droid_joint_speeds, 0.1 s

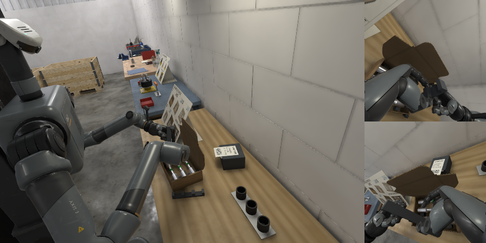R joints 9 50 -30 129 62 -52 88, 466 -37 1019, -23 90 -37, 84 -1 -54, 23, tips 17 19 124, 26 73 125, 6 44 75, -13 41 67. L joints -11 18 -13 127 67 -55 68, 472 38 1037, -5 -100 5, -86 6 51, 9, tips 16 -28 123, 25 -62 125, 6 -44 63, -13 -42 56. Torso joints 749. Base. Camera 273 -745 1548, 30 83 -48, 91 -40 -13

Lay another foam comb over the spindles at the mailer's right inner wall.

[0.00, -0.27, -0.27, -0.06, -0.55, 0.12, 0.12, 0.76, 0.000, 0.000, 0.000, 0.000, 0.000, 0.000, 0.000, 0.000, 0.000, 0.000, 0.000, 0.000, 0.00, 0.00, -0.01, 0.00, -0.01, 0.00, 0.00, 1.00, 0.000, 0.000, 0.000, 0.000, 0.000, 0.000, 0.000, 0.000, 0.000, 0.000, 0.000, 0.000, 0.000, 0.000, 0.000, 0.00]
